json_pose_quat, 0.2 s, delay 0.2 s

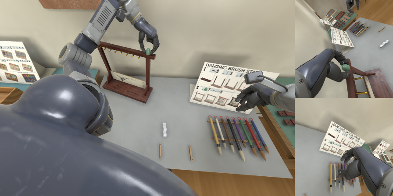R 443 -159 340, -1 0 -100, 100 0 -1, 28, tips 15 25 125, 24 68 126, 6 68 126, -10 40 66, -22 39 60. L 506 308 370, 0 0 -100, -41 91 0, 27, tips 15 -26 124, 24 -68 125, 6 -68 125, -9 -40 60, -21 -39 55. Base. Head 34 57. Camera 92 39 674, 45 30 -84, 55 -83 0
{"right": {"position": [0.443, -0.159, 0.340], "rotation": [0.004, -0.707, -0.708, 0.002], "gripper": 0.028, "thumb": [0.015, 0.025, 0.125], "index": [0.024, 0.068, 0.126], "middle": [0.006, 0.068, 0.126], "ring": [-0.010, 0.040, 0.066], "little": [-0.022, 0.039, 0.060]}, "left": {"position": [0.506, 0.308, 0.370], "rotation": [0.002, 0.210, -0.978, -0.001], "gripper": 0.027, "thumb": [0.015, -0.026, 0.124], "index": [0.024, -0.068, 0.125], "middle": [0.006, -0.068, 0.125], "ring": [-0.009, -0.040, 0.060], "little": [-0.021, -0.039, 0.055]}, "base": [0.000, 0.000, 0.000], "head": [0.585, 1.001]}

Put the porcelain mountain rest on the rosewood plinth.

{"right": {"position": [0.442, -0.159, 0.341], "little": [-0.021, 0.039, 0.060]}, "left": {"position": [0.506, 0.309, 0.371], "rotation": [-0.002, 0.501, -0.865, 0.000], "gripper": 0.029, "thumb": [0.015, -0.025, 0.124], "middle": [0.007, -0.068, 0.125], "ring": [-0.010, -0.040, 0.065], "little": [-0.021, -0.039, 0.057]}}
